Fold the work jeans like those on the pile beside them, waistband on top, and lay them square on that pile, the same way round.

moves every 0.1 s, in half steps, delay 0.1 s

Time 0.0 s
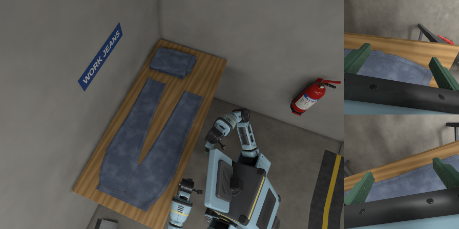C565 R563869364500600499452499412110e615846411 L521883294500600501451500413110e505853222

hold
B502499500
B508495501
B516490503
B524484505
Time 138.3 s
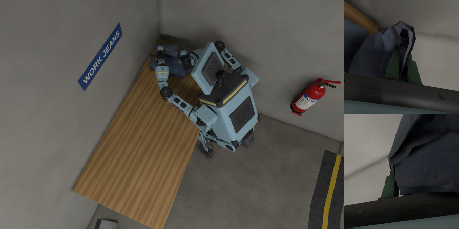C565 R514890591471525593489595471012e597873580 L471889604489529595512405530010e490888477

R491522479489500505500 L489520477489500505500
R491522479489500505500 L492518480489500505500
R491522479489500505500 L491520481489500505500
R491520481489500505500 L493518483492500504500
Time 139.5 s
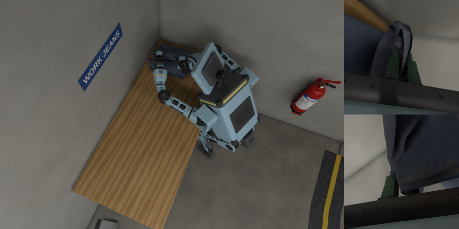C565 R510901581469538587482588456012e591880577 L467899594486544589518413546010e485888470

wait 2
R498506496497500500500 L496506495496500502500
R495514489494500501500 L494512491495500504500
R493520485493500503500 L492518487495500504500
R493522485492500504500 L493520485493500503500
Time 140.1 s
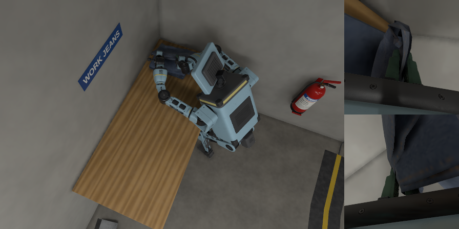C565 R510902580469539587482587454012e590881577 L467900594486546588519414548010e485888470

R492524487492500504500 L493522485490500503500
R493526485490500503500 L493524485490500503500
R493528485490500503500 L493528485492500504500e494498491
R492528487492500504500 L493528485492500504500
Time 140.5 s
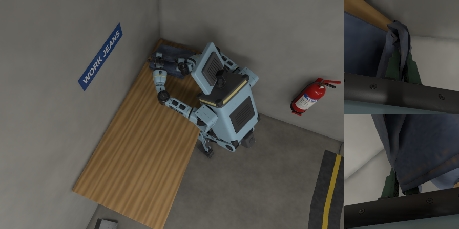C565 R508908577468544584480584449012e589885576 L465905591485551585521418553010e484889468

R494528488493500503500 L492526487493500503500
R495528489493500503500 L494526488493500503500
R495528489493500503500 L497526490
R496526492 L497526493496500502500
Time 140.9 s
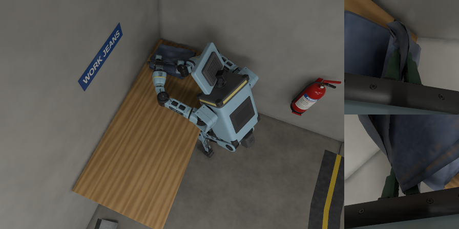C565 R507914575467547582478581445012e588889575 L464911588484554582523421557010e483890467

R497522493496500502500 L497524493496500502500
R498520496496500502500 L496518495496500502500
R498512499 L500510497
L500504500
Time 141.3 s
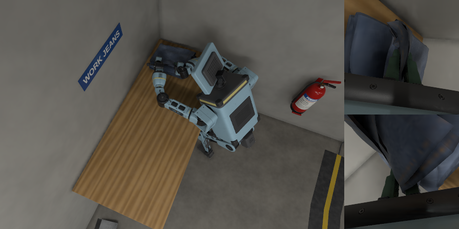C565 R507919573467549581477579443012e587892575 L463916586483556581524423559010e483892466

R500502500
hold
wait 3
L499502502
hold
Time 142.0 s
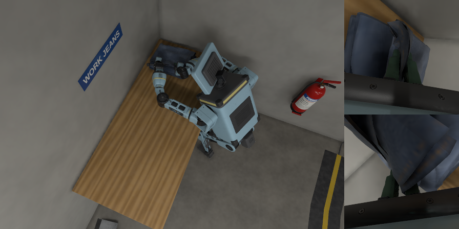C565 R507919573467549581477579443012e587892574 L464917586483556581524423559010e483892466

hold
hold
R499500502499500502507 L500500500497500500510
hold
R499498502500500500510 L500498503500500500500
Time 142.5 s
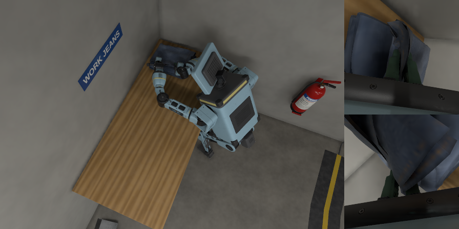C565 R507919573467549580477579443013e587892575 L463917586483557581524423559014e483892466

R499498502500500500506
R499498502500500500506 L500498500500498500509
L500498500
R499498502499500502514 L500498500500500500505
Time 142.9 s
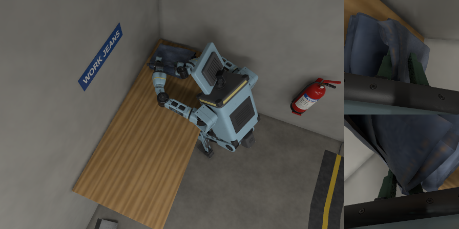C565 R506919573467549580477578442020e587892575 L463916586483557580524423559029e483891466

R498498499 L501498498
R498500496 L500500497
R495502489e495494494 L497500490
R493502485 L492502484
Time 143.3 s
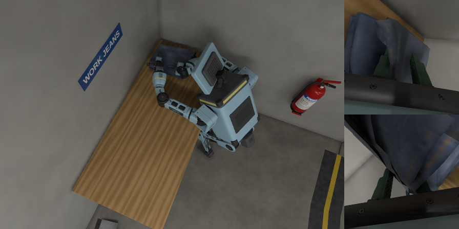C565 R506919573466550580477578442034e587892574 L464916586483557580524423559034e483891466

R491500479 L489500477
R487502473499500502500 L489502475498500499500
R487502471 L487502471497500500500
R487502471 L488502472
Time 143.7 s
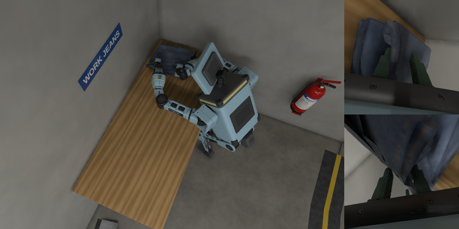C565 R504919569466550580476578442034e584892571 L461916582482557580523423560034e481891462

R487500473497500500500 L487500473
R489500475 L489500475497500500500
R489500475497500500500 L489500475
R489500475497500500500 L488500476497500500500
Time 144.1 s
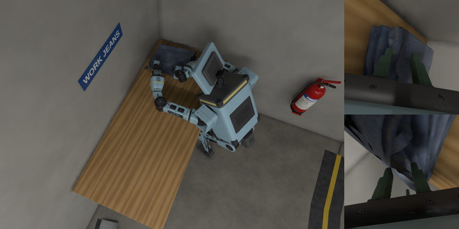C565 R502919563466551579476577441034e581892567 L459916576482558579524424561034e478891456

R489500475497500500500 L486500475496500502500
R489500475496500502500 L489498475e492490477
R489498475e487494483 L490498476497500500500
R489498477497500500500 L491496479497500500500
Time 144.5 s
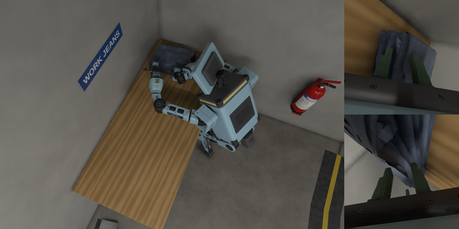C565 R499919557466552578475575439034e578893563 L457916570482560578525426563034e477890451

R492496480497500500500 L491496481496500502500
R495496484496500502500 L493494483496500502500
R495490484495498504500 L496490485496500502500
R496484485495498504500 L496484485493500503500
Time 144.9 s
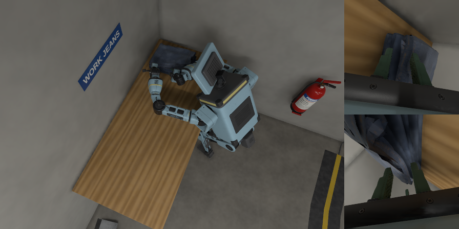C565 R498918552465554577475573437034e576892560 L455915566481562576525428564034e476889448

R499476484495500504500 L498476486493500503500
R499470484493500503500 L499470487493500503500
R499464484493500503500e496468492 L499462487493500503500
R501460488494500501500e499450494 L501458488
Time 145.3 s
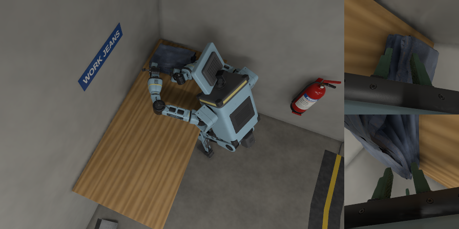C565 R497913549464556574473570434034e575890559 L454911563480565574527431568034e476886447

R503456490496500502500e502448497 L503454490496500502500
R504458491493500503500e504454498 L504458491493500503500
R502472494e502468497 L502470497
R501488498
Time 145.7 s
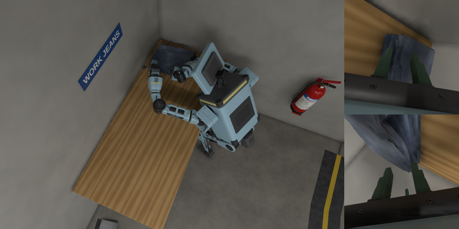C565 R498905547463559572472567431034e575880558 L455901560479567571528435570034e476881447

hold
hold
B499500500
B494499500
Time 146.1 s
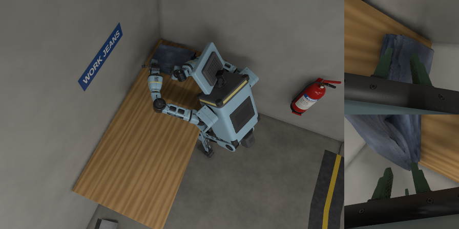C565 R498903546463559571472566430034e576878558 L455900560479568571528435571034e476880447

R500500500 B486497500
B475494500
B465492500
B456491500
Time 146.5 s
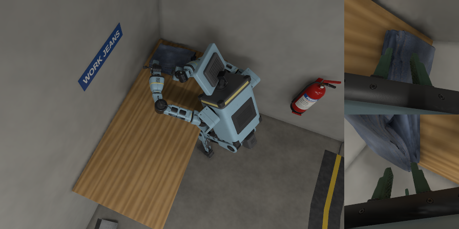C565 R502904544463560571472566430034e581878555 L459901557479568570528435571034e481880444

L502496497 B449489500
B443487500
B438486500
B435486500
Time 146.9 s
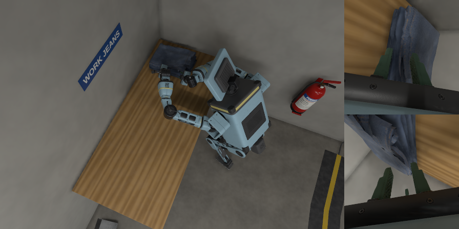C565 R521903531463559571472566430034e599878543 L478900545479568571528435571034e500880432

B434486500
B434486500
B436486500
B440487500
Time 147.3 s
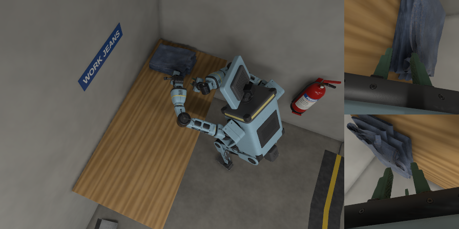C565 R545903515463559571472566430034e623878527 L503900529479568571528435571034e524880416

B446488500
B452489500
B460491500
B469493500
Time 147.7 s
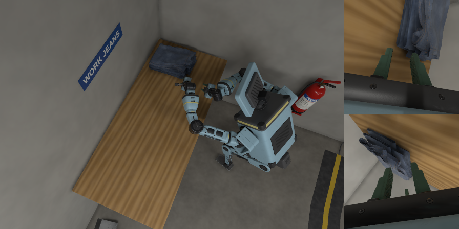C565 R566903502463559571472566431034e644878514 L524900516479567571528435571034e545880402

B479496500
B490498500
hold
hold
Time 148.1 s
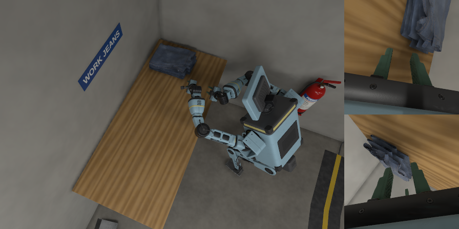C565 R575903496463559571472566431034e653878508 L533899510478567571528435571034e553880397

L499502502
hold
hold
hold
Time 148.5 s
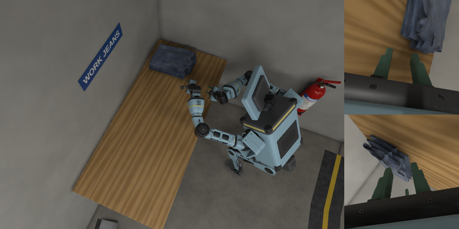C565 R575903497463559571472566430034e652878508 L532900510479568571528435571034e553880397

R500500500500500500540 L500500500500500500540
R500500500500500500540 L500500500500500500540
R500500500500500500540 L500500500500500500540
R500500500500500500540 L500500500500500500540
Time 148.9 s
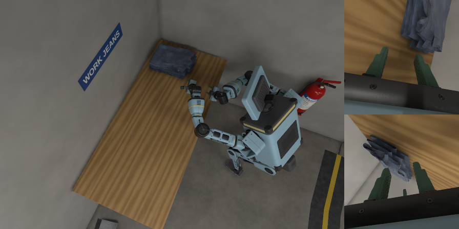C565 R575903497463559571472566430049e653878508 L532900510479568571528435571056e553880397

R500500500500500500540 L500500500500500500539
R500500500500500500532
hold
hold
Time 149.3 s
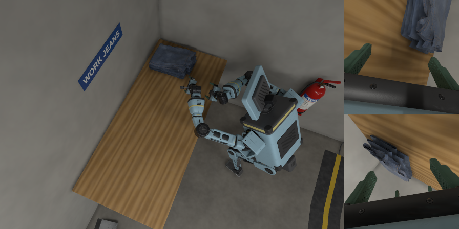C565 R575903497463559571472566430107e653878508 L532900510479568571528435571110e553880397

hold
hold
hold
hold
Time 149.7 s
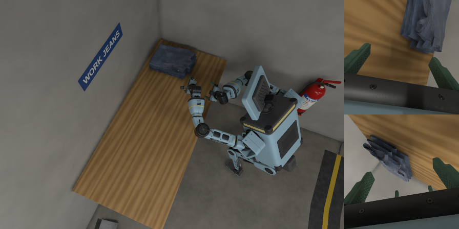C565 R575903497463559571472566430110e653878508 L532900510479568571528435571110e553880397

hold
hold
hold
hold
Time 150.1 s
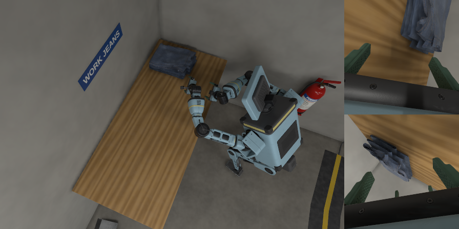C565 R575903497463559571472566430110e653878508 L532900510479568571528435571110e553880397

done
